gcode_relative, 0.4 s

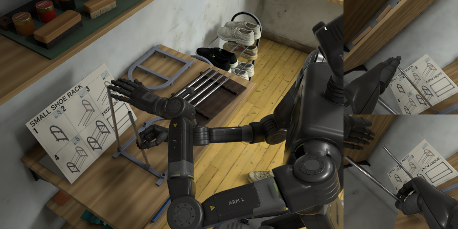R 550 62 183, 52 85 -10, 85 -51 12, 6, tips 15 36 124, 22 58 125, 4 57 125, -13 55 121, -27 55 109. L 579 23 340, 54 -16 -83, -80 23 -56, 30, tips 55 -104 75, 27 -144 96, 5 -154 102, -18 -145 98, -39 -120 89. Base. Camera 195 765 1170, 22 -65 -73, -95 -32 0

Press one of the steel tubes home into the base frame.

T1 G91 G1 X-8.3 Y-12.7 Z0.7 A4.4 B-2.7 C0.0 S0.0
T2 G91 G1 X0.2 Y0.6 Z-5.4 A0.0 B0.0 C0.0 S30.2
